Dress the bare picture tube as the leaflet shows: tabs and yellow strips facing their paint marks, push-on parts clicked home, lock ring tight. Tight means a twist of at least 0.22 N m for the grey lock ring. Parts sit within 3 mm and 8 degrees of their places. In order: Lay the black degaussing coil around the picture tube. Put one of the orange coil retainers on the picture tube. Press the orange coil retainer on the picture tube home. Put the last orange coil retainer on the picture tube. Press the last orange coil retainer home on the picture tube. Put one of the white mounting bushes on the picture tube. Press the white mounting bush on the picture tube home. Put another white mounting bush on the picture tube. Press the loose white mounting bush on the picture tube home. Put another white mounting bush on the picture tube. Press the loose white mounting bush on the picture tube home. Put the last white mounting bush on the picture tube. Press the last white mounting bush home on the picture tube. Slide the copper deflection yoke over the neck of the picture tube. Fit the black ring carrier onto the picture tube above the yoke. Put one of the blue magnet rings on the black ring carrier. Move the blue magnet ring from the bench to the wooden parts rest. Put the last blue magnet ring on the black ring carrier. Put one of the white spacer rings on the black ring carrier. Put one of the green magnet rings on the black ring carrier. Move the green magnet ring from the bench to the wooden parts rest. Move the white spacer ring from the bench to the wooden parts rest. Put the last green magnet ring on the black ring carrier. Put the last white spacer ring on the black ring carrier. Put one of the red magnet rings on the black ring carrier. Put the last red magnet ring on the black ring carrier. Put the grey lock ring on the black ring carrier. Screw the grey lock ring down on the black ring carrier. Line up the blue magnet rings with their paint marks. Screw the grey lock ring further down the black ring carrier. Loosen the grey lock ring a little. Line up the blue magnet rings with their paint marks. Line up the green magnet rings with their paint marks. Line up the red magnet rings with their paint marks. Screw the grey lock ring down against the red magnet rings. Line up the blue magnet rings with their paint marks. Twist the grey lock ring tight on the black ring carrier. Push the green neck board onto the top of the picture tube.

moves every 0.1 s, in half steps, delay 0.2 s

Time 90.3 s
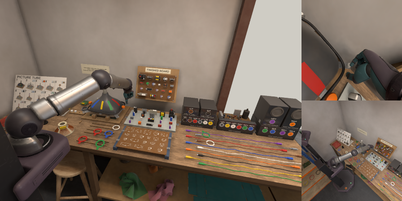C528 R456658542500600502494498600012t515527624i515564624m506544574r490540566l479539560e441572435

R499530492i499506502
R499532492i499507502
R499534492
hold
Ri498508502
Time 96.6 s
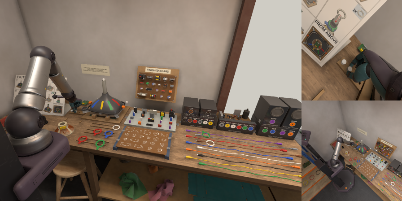C528 R355671523500600500485500599006t515531624i515562626m506544574r490540566l479539560e371548445

Rt501509497i502490496m500500497r500500497l501500497
R501498497l501501497
R501488497t501509498m500500497r500500497
R501474497m500500497r500500497l501500498
R501452497m500500497l500500498
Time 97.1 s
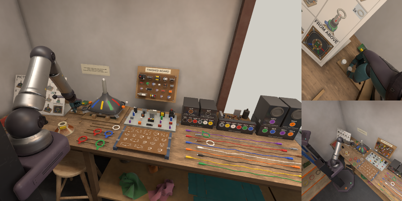C528 R355672523500600500485500599005t515532624i516560625m506544571r490540563l479540557e371548445

R505434496m500500497r500500497l500500498
R520426486500494500500
R540428476500486500500m500500497r500501497l500501498
R564438460500478500500
R582450451500468500500m500500497l500501498
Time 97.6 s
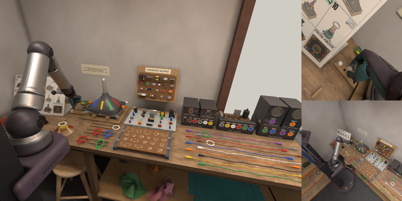C528 R357660521500600500483500598005t515532624i516560625m506544567r490540559l479540554e375539440

R590464444500464500500m500500497r499501498l500501498
R594476442501462502500
R586490445501466502500
R574500452501472502500i501491498m500501499r500502499
R550502468501482502500
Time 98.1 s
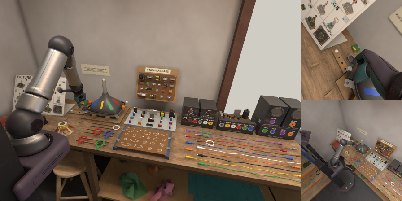C528 R374654511500600500461500592005t515532624i516560625m506544563r490542556l478542551e408535433

hold
R510500492
hold
hold
hold
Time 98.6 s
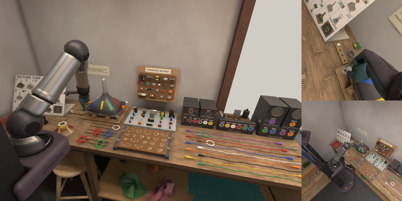C528 R380654507500600500454499589005t515532624i516560626m506545562r490543556l478542551e420538429

R502506499497500503500
R503512501494500507500
R503520503
R503520501
R502520499
R501518497
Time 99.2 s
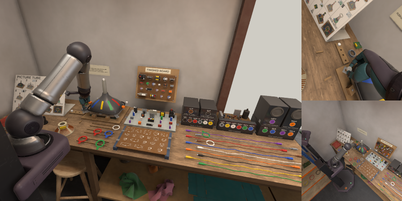C528 R380657507497600498454501589005t515532624i516560626m506545562r490543556l478542551e423541430

R501516497
R499514498
R499508498500500500500
hold
hold
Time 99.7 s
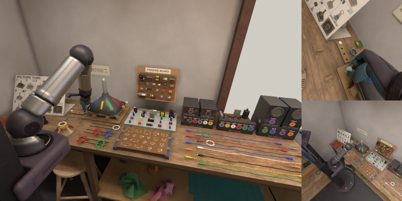C528 R380660507497600498454501589005t515532624i516560626m506545562r490543556l478542551e423543432

hold
Rt501504499i501495499
R501500497t500499500i500499500
Rt500498500i500502500
R501498497t500496500i500504500
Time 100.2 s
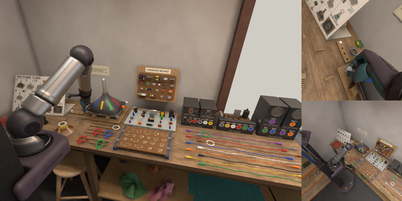C528 R380660507497600498454501589005t516532624i516561626m506545562r490543556l478542551e423543432

R501490497t500496500
R499480498t500498500
R501472497502500499500i499502499m500499505r500498504l500500503
R502470493503500497500m500498507l500499503
R509478484504500494500t500499500m500499508r500498507l501498506
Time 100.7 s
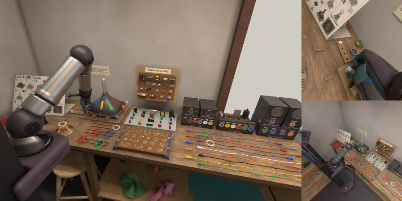C528 R380659507497600497454501589012t515528624i516565626m506545562r490543556l478542551e423542431

R512490476504500494500r500500504
R516500475m500501504r500500502l500500503
R514506475m500500502r500500502l500500502
R509510484m500500502r500500502l500500502
R505514492m500500502
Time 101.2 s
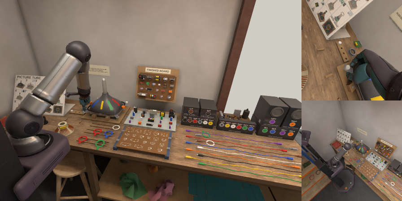C528 R382656504500600500454500589013t515527624i515567625m507544572r490541563l478540557e422538428

R502516495r500500502
R501518497
R501520497i500500501r500499501
R501526497i500501501
R502530495
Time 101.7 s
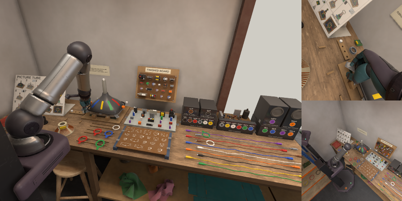C528 R383658503500600501454499589012t515527624i515565624m507543574r490541566l478540559e423539428

R503536492
Ri499505502
Ri499506503
Ri499508503
Ri499509503
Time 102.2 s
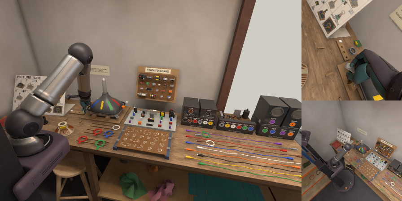C528 R382659504499600503454497589010t515527624i516562623m507544574r490540566l478540559e424541429

R504534488i499510503
Ri498511503
R502530489i498512503
R503508490
R499486492492502497500i498513503
R482468498494510496500i498512503
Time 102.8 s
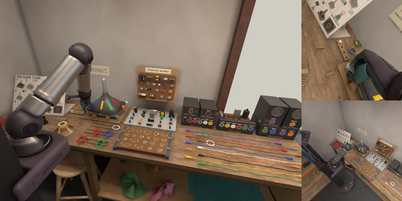C528 R382658503499600503454497589011t515527624i515563624m507544574r490540566l478540559e424540429

R459456510497522497500t500499500i499512502
R439458519499534498500i500499499
R431470527500544500500i501493498
R429484534500550500500i501492498
R430496540500554500500
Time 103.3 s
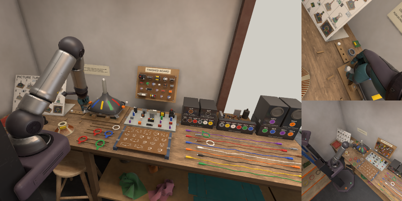C528 R377653504500600500465500594017t515527624i514574627m507544574r490540566l478540559e405531430

R430504542502554499500
R430510542502554499500
R426518548501556497500
R420526554501558497500
R417530558503556497500
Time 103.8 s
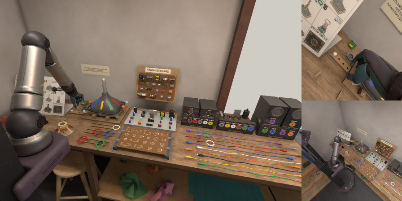C528 R363654512499600499501501600014t515526624i515568625m507544574r490540566l478540559e363533432

R418530555504550499500
R435524542504536499500
R458516525502522499500
hold
hold
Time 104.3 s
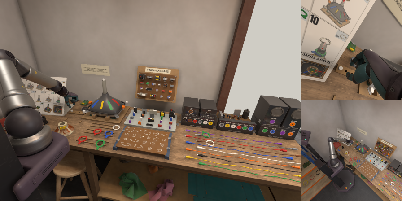C528 R348660523500600500534500594014t515526624i515568625m507544574r490540566l478540559e329554427

hold
hold
hold
R501514497
R501530497
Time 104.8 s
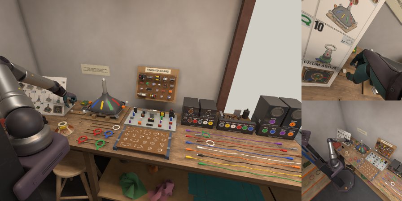C528 R347661524500600500537500593014t515526624i515568625m507544574r490540566l478540559e327556427

R501542497
R499544498
R501538497
R501530497
R501522497
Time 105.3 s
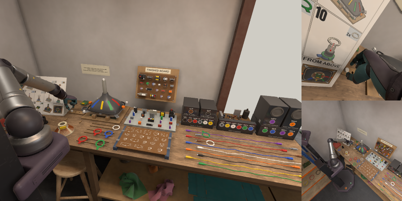C528 R347668524500600500537500593014t515526624i515568625m507544574r490540566l478540559e327561429

R501516497t500503500i500495500
R501512497
R501508497t500503500i500495500
Rt500503500i501495500
Rt500503500i501495500
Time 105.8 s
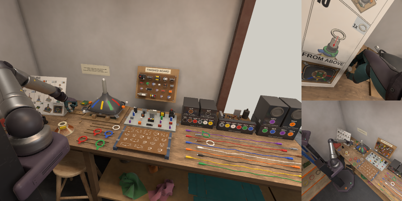C528 R347671524500600500537500593009t515529624i515563625m507544574r490540566l478540559e326563430

Rt500503500i501494500
R501502497t500504500i500499499
Rt500502500i500496499
R501502497t500506498i501491497m500500498r500500498l501500499
R501498497t501508497i502488496m500500497r500500497l501500497
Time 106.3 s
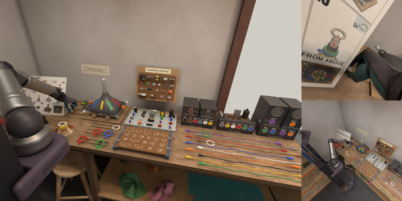C528 R347672524500600500537500593006t515531624i516561626m507544574r490540566l478540559e326563430

R501490497m500500497
R501474497t501509498i502489497m500500497r500500497
R501452497m500500497r500500497l500500498
R505434496m500500497l500500498
R522424489500502500500t500510497m500500497r500500497l500501498
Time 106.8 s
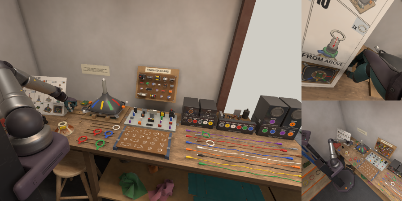C528 R347669524500600500537500593005t516531624i516559626m507544569r490540562l479540556e327561430

R543424479500504500500
R569428469500506500500m500500497r500501497l500501498
R591432458500510500500
R612438450500512500500m500500497l500501498
R628444444500514500500t501510497m500501498r499501499l500501498
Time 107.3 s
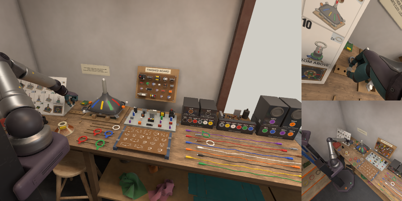C528 R355655520500600500539500592005t515531624i516559626m507544565r490541558l478541553e331549425

R642450441500514500500
R650458438500514500500
R656464438500516500500m500500499r500501499
R658472437500516500500
R661480440500516500500
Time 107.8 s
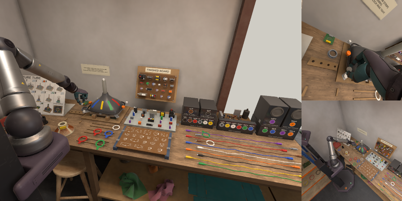C528 R383645509500600500548500588005t515532624i516559626m507545563r490542557l478542551e347533423

R663488444499514498500
R660498449499514498500
R658506454500514500500
R649516459500516500500
R642526469500516500500
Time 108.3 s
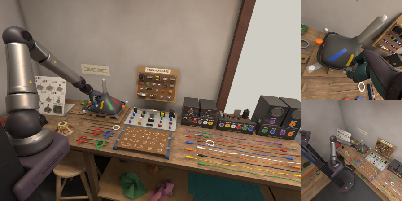C528 R414643498500600500557500582005t515532624i516559626m507545563r490542556l478542551e369525424

R628536476500514500500
R614542484500512500500
R593546492500510500500
R572544498500508500500
R544532502502506499500
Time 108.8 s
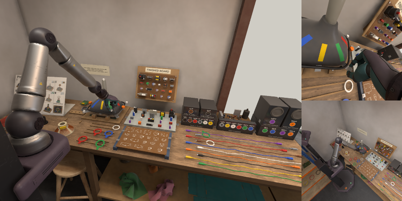C528 R439650493500600500564500577005t515532624i516559626m507545563r490542556l478542551e390528429

R524518501
R508506499
hold
hold
hold
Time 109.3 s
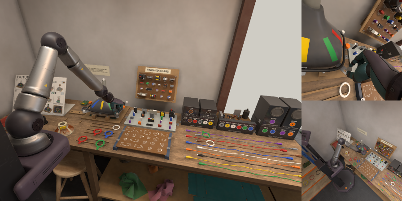C528 R445654493500600500566500575005t515532624i516559626m507545563r490542556l478542551e395531432

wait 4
R498506501499500496500
R498512501496500491500
R499518503
R500520500
R502520499
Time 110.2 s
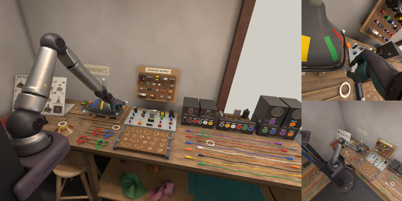C528 R444656493503600499566499575005t515532624i516559626m507545563r490542556l478542551e391533435

R501518497
R501514497
R499512498
hold
hold
